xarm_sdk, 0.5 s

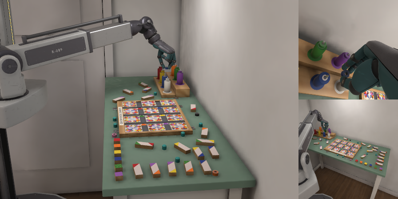R 623 495 136, 0 -1 -100, 100 -3 0, 13, tips 14 33 122, 24 60 122, 6 62 122, -8 29 64, -17 31 57. Base. Camera 814 -1173 557, -16 93 -34, 99 17 0
arm.set_servo_cartesian([622.7, 494.9, 136.4, -180.0, 0.7, 88.1])
arm.set_gripper_position(118)
arm.move_thumb(14.0, 33.0, 121.8)
arm.move_index(23.5, 60.0, 122.4)
arm.move_middle(5.8, 61.9, 122.3)
arm.move_ring(-7.8, 29.1, 64.1)
arm.move_little(-17.2, 31.0, 56.6)
base.move(0.0, 0.0, 0.0)

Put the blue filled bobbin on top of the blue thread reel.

arm.set_servo_cartesian([611.2, 521.7, 129.2, -179.9, 0.3, 89.6])
arm.set_gripper_position(0)
arm.move_thumb(15.3, 39.9, 119.7)
arm.move_index(22.8, 57.4, 122.2)
arm.move_middle(5.8, 58.3, 121.4)
arm.move_ring(-8.7, 29.1, 63.6)
arm.move_little(-16.2, 31.0, 59.6)
base.move(-0.1, 0.0, 0.0)
